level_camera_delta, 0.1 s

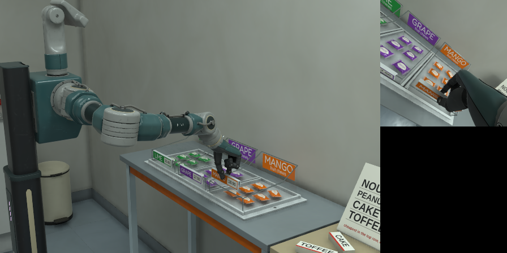R 110 610 1631, 0 100 0, 84 0 54, 0, tips 15 35 125, 16 56 126, 7 44 68, -10 41 61, -21 40 55. Base. Camera 713, 0 26 97, 100 1 0

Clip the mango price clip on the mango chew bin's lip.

R498509491500500500500t501506498i501493498m500500501r500500500l500500500 B500500500
